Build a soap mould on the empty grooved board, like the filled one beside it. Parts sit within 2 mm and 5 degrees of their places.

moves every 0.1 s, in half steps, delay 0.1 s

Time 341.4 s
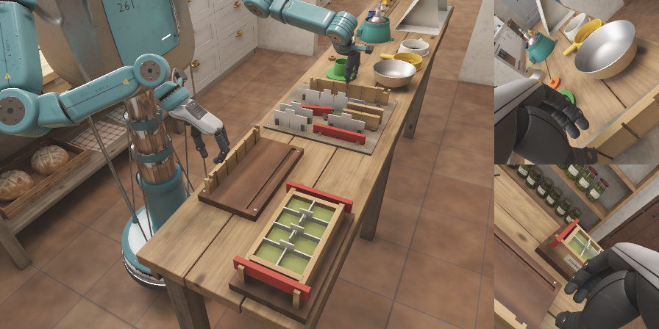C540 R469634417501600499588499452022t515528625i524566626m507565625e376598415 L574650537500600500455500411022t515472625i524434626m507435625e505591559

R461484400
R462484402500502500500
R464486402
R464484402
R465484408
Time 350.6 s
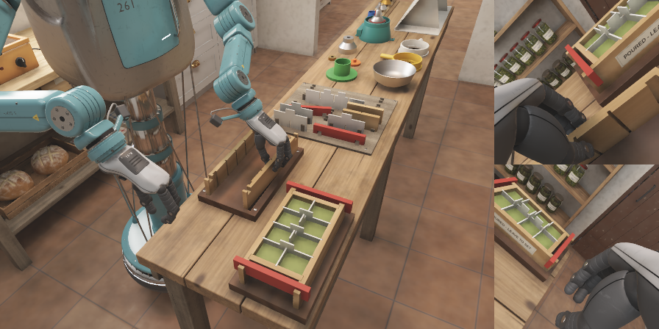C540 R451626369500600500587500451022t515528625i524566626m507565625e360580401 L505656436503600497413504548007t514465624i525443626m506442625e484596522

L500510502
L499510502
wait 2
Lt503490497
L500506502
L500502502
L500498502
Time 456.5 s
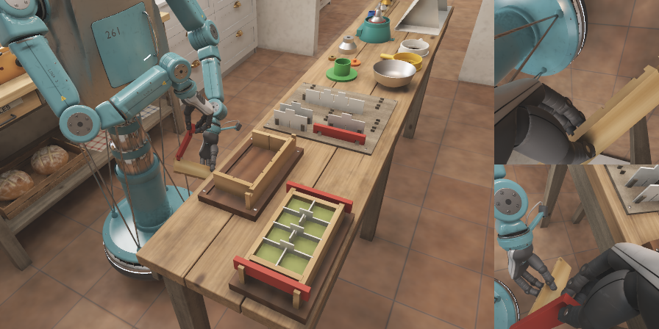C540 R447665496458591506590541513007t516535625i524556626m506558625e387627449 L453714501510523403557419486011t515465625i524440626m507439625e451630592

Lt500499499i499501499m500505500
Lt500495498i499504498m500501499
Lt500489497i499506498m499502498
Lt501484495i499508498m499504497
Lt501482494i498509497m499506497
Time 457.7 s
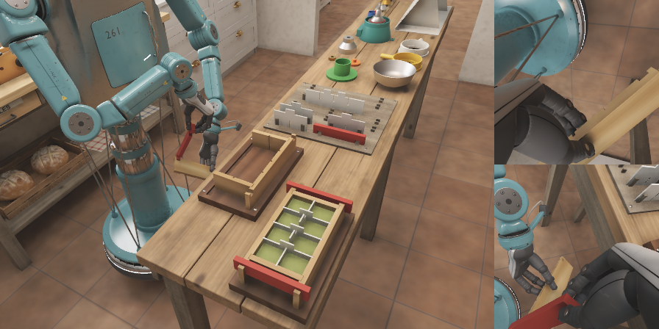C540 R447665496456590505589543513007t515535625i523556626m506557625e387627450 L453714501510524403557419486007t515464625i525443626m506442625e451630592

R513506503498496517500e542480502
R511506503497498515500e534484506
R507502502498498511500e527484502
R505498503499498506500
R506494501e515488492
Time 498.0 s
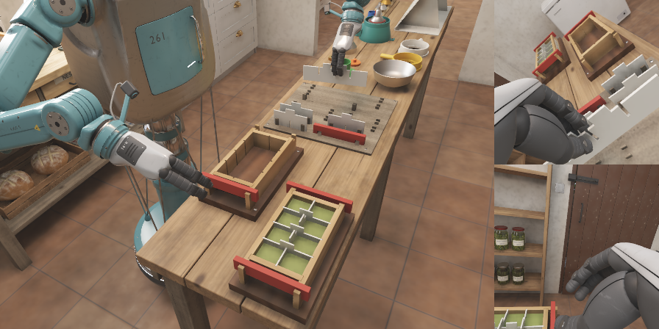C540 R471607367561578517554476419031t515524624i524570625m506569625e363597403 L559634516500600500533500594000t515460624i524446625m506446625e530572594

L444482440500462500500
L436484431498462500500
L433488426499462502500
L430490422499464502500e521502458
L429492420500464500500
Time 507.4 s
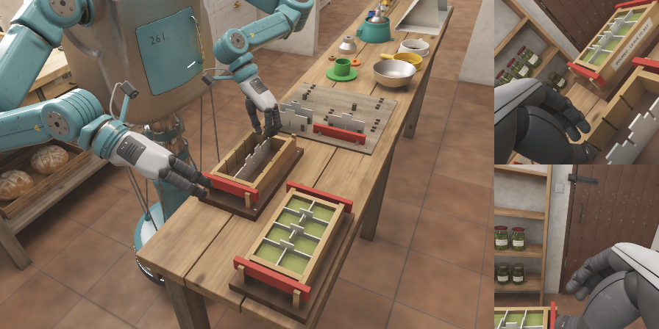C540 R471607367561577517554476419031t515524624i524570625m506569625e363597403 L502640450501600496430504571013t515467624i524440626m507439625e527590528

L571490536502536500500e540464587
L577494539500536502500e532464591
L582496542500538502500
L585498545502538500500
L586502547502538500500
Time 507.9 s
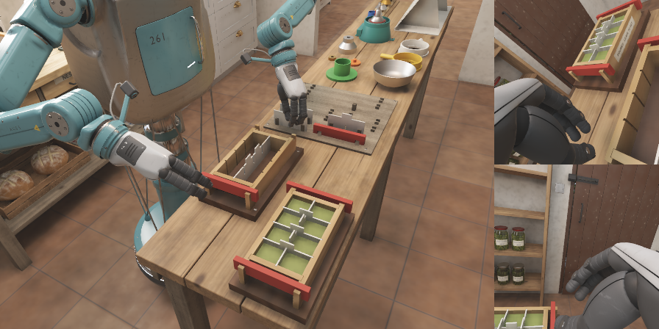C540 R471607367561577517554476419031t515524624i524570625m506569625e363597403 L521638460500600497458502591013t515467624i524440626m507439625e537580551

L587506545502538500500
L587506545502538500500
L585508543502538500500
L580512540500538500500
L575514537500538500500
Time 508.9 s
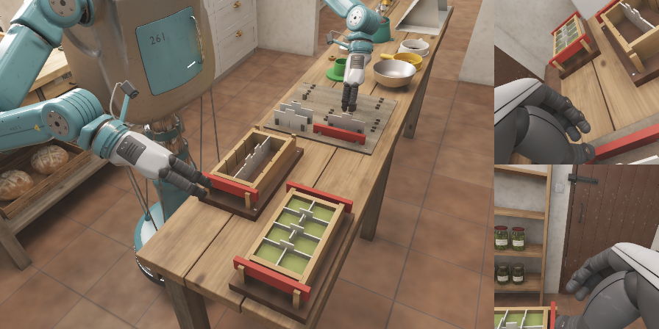C540 R471607367561578517554476419031t515524624i524570625m506569625e363597403 L561643481499600500525500597013t515467624i524440626m507439625e538578564

L519520510500528498500
L509516504502522500500
L504512501502516500500
L502508500502510500500
hold
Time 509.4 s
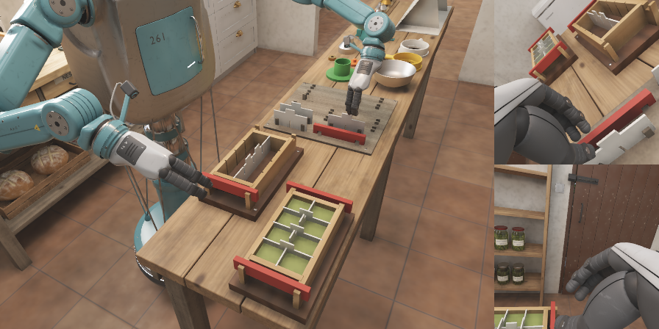C540 R471607367561578517554476419031t515524624i524570625m506569625e363597403 L566648483500600500548500588013t515467624i524440626m507439625e537582555

L500502500
hold
hold
L500506502
L500512502498500500500
L500518500
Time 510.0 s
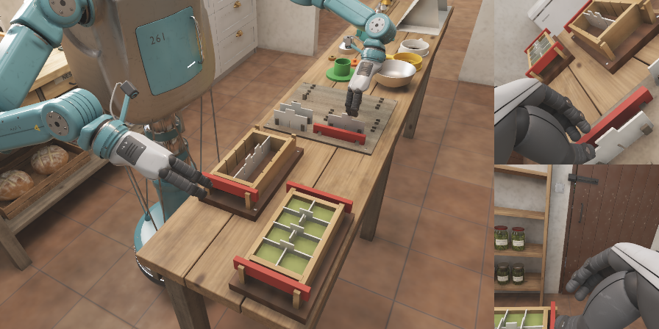C540 R471607367561578517554476419031t515524624i524570625m506569625e363597403 L566649483500600501549500587013t515467624i524440626m507439625e537583554

L502524500
L500534498
L500538498
L500530500
L500520500
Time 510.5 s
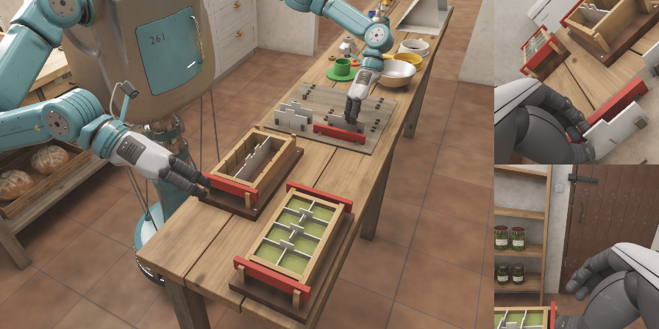C540 R471607367561578517554476419031t515524624i524570625m506569625e363597403 L566656483500600500549501587013t515467624i524440626m507439625e535587551

hold
L500504500
Le502490501
hold
hold
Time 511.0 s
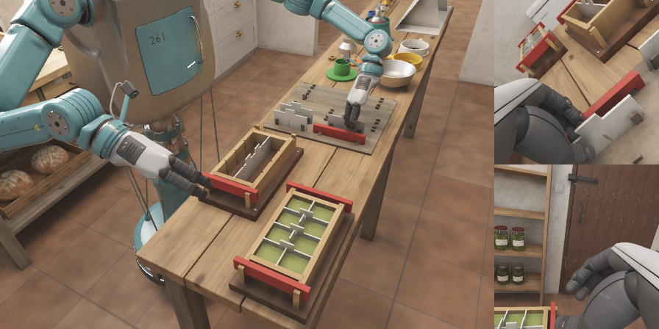C540 R471607367561578517554476419031t515524624i524570625m506569625e363597403 L566659483500600500549500587013t515467624i524440626m507439625e535588550

hold
Lt500497500i500504500m500502500
Lt500494500i500506500m500504500
Li500506500m500504500
Lt500495500i500506500m500505500
Li500505500m500505500
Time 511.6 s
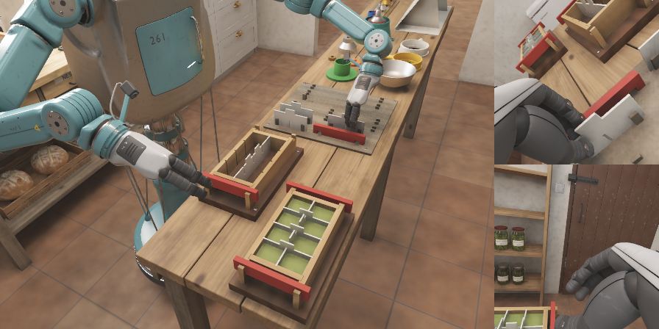C540 R471607367561578517554476419031t515524624i524570625m506569625e363597403 L566659483500600500549500587004t515463625i524444626m507442625e535587550

Lt500500499m500505500
L500500500t500498499i499503499m500503500
Lt501493498i499504498m500500499
L500498500t501489497i499504498m499500499
L500492500
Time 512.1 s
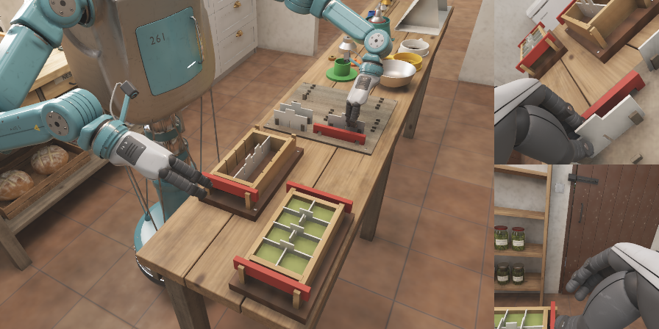C540 R471607367561578517554476419031t515524624i524570625m506569625e363597403 L566659483500600500549500587000t515463625i524448626m507447625e535587550

L500484500t501492498m500502499
L500472500i498506498m500502499
L500460500
L500444500
L500432500
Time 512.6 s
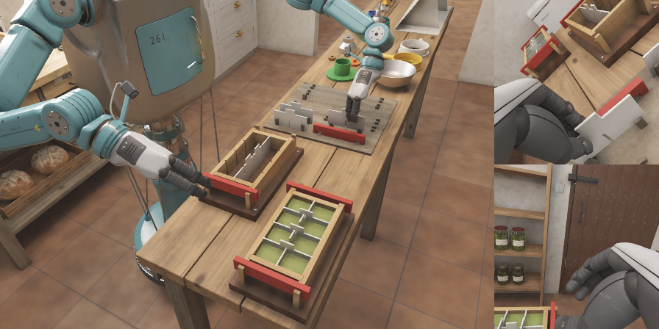C540 R471607367561578517554476419031t515524624i524570625m506569625e363597403 L566653483500600500549500587000t515461625i525447626m506446625e536584552

L500430500
L495434497
L480442486
L460452473
L440464457e503478503
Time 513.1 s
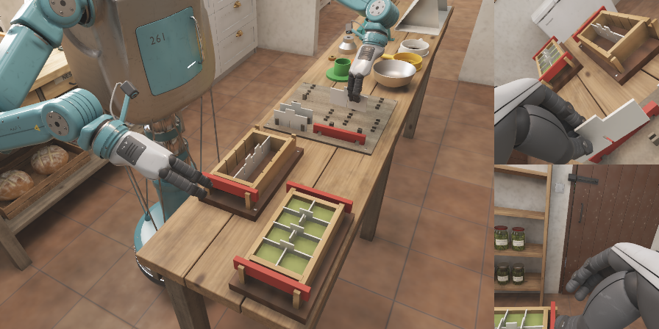C540 R471607367561578517554476419031t515524624i524570625m506569625e363597403 L564636482500600500549500587000t515461625i524448626m506445625e538577558

L425474446e502482493
L417480440e502488481
L415486440e500492475
L417490440e499492469
L415496440
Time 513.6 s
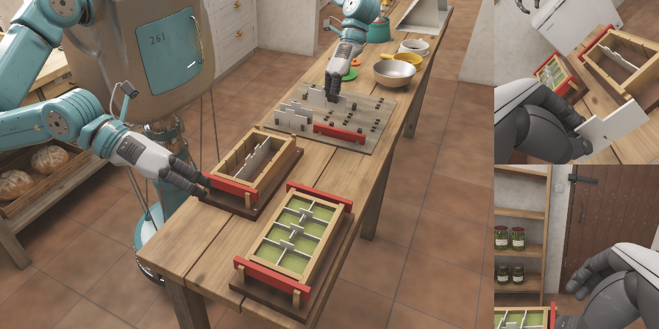C540 R471607367561578517554476419031t515524624i524570625m506569625e363597403 L545629468500600500549500587000t515461625i524448626m506445625e539572555

L415498440
L417498440
L417500440e491492447
L415504440
L415506440
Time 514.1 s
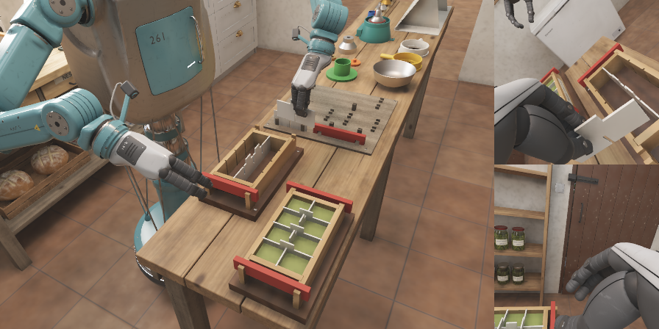C540 R471607367561578517554476419031t515524624i524570625m506569625e363597403 L523629452500600500549500587000t515461625i524448626m506445625e537571543

L417508440
L418512442
L420518443e469502433
L428522450e469502440
L443524458
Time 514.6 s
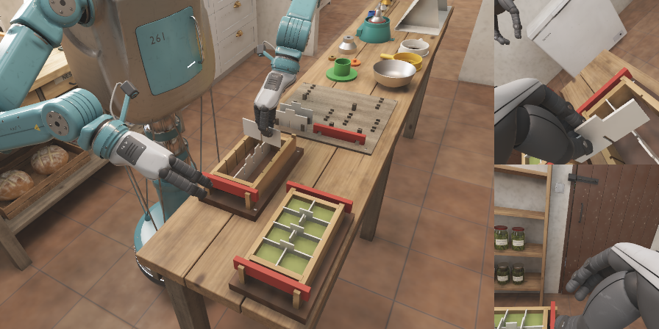C540 R471607367561578517554476419031t515524624i524570625m506569625e363597403 L501632437500600500549500587000t515461625i524448626m506445625e531572525

L460528473
L477528483
L490526492
L496522499i499504499
L500518500
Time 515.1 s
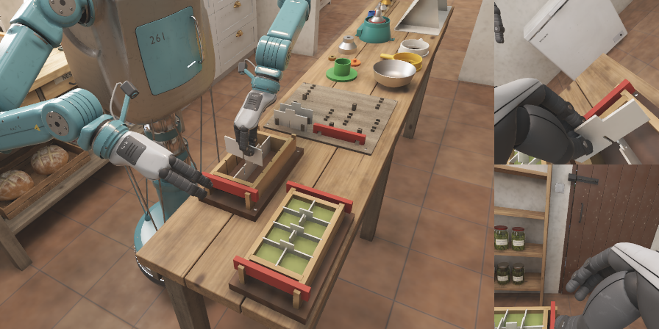C540 R471607367561578517554476419031t515524624i524570625m506569625e363597403 L491639430500600500549500587000t515461625i524448626m506445625e525575517

L502514500
hold
L500502500
hold
hold
L500500500500498500500
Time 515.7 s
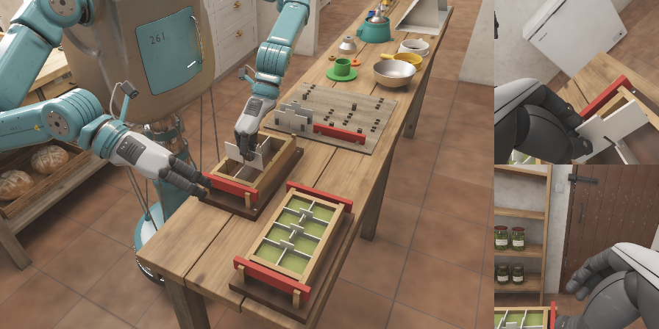C540 R471607367561578517554476419031t515524624i524570625m506569625e363597403 L491642430500600500549500587000t515461625i524448626m506445625e525577517

L500500500500496500500
L500502502499492502500
L500504502498490507500
L502506501498488507500
L502504500497488505500
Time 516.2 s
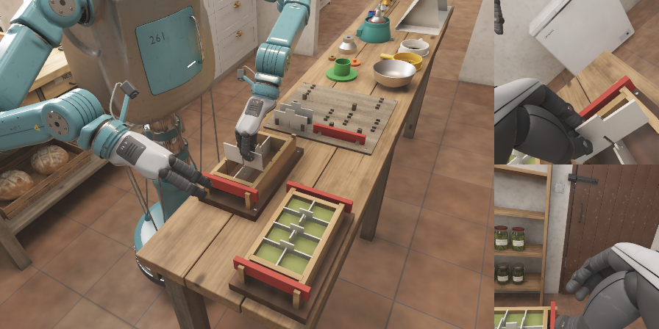C540 R471607367561578517554476419031t515524624i524570625m506569625e363597403 L491642430497600498544503590000t515461625i524448626m506445625e526577518

L500502500499492502500
hold
L502500500500498502500
hold
L500500500500500500500
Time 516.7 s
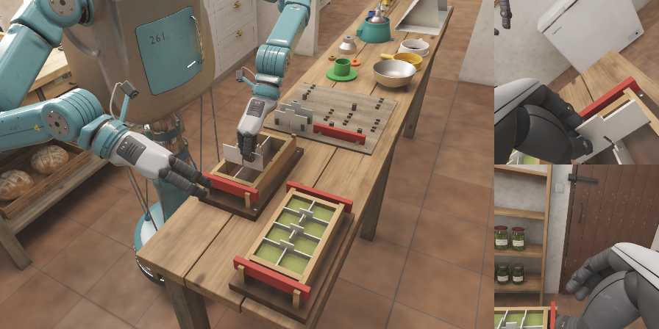C540 R471607367561578517554476419031t515524624i524570625m506569625e363597403 L492643430495600498538504592000t515461625i524448626m506445625e526578519

hold
hold
L500502500
hold
L500504502
hold
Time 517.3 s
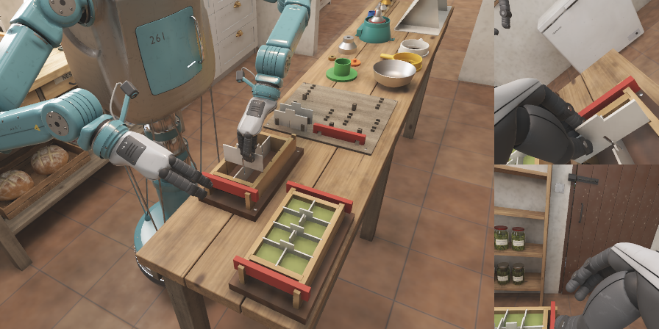C540 R471607367561578517554476419031t515524624i524570625m506569625e363597403 L492643430495600498539504592000t515461625i524448626m506445625e526578519

L500504502
hold
L500502500
hold
L500502498
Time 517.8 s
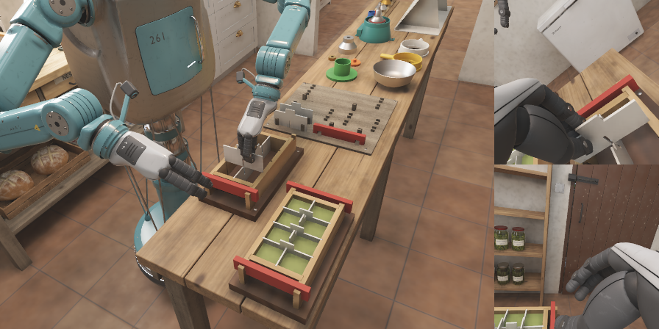C540 R471607367561578517554476419031t515524624i524570625m506569625e363597403 L492644430495600498539504592000t515461625i524448626m506445625e526579519

hold
L498502499
L498502500
L500502502
L502502501
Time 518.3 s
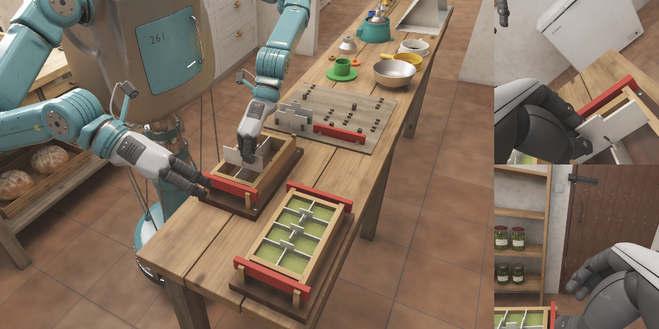C540 R471607367561578517554476419031t515524624i524570625m506569625e363597403 L491644430495600498539504592000t515461625i524448626m506445625e526579519

L500504500
L500504500
hold
L500502500
hold
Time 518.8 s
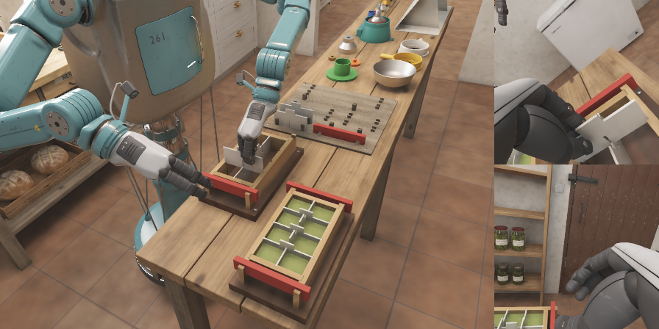C540 R471607367561578517554476419031t515524624i524570625m506569625e363597403 L492645430495600498539504592000t515461625i524448626m506445625e526579519

hold
L500506500
L500514500
L500520500
L500524498e495506495
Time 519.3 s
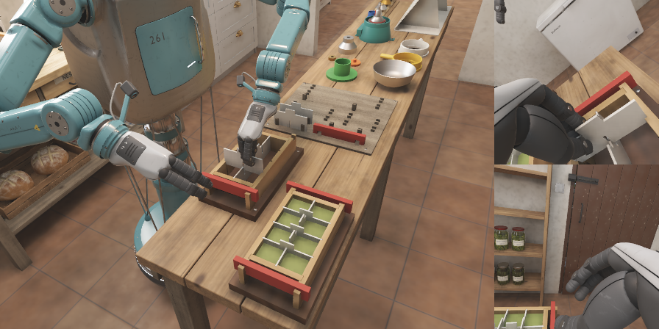C540 R471607367561578517554476419031t515524624i524570625m506569625e363597403 L491647430495600498539504592000t515461625i524448626m506445625e525580519

L500526500
L500524500502500500500
L500524500
L500524500
L500520500
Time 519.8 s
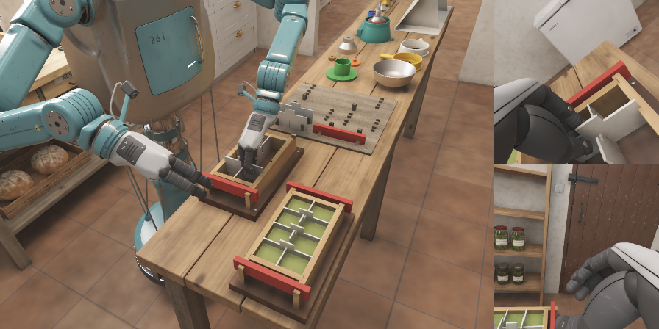C540 R471607367561578517554476419031t515524624i524570625m506569625e363597403 L491653430495600498539503592000t515461625i524448626m506445625e524583518

L500514500
hold
hold
hold
Lt500496499i499503499m500502499
Lt500501500i500501500m500501500
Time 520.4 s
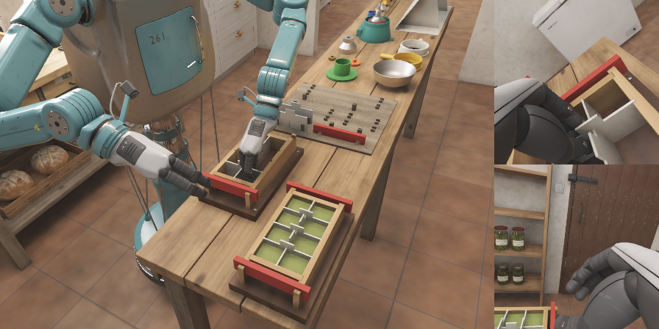C540 R471607367561578517554476419031t515524624i524570625m506569625e363597403 L491656430495600498539504592000t515461625i524448626m506445625e523585517

Li500499500m500499500
Lt500501500i500497500m500498500
Lt500502500i500497500m500497500
Lt500503500i501494501m500496500
Lt501506499i500488499m500494500
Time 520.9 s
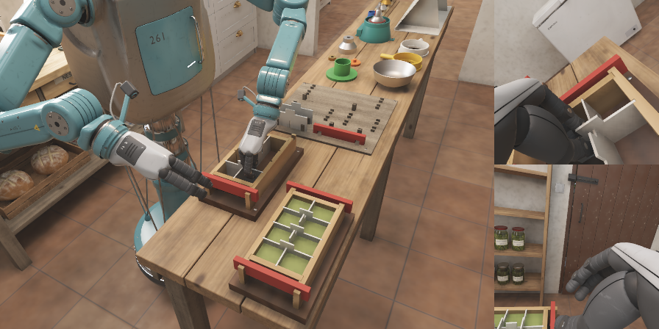C540 R471607367561578517554476419031t515524624i524570625m506569625e363597403 L491656430495600498539504592002t514463625i524448626m506444625e523585517

Lt501504499i501487499m500497500
Lt501502500i500491499
Li500498499
L500494500i499502500
L500480500
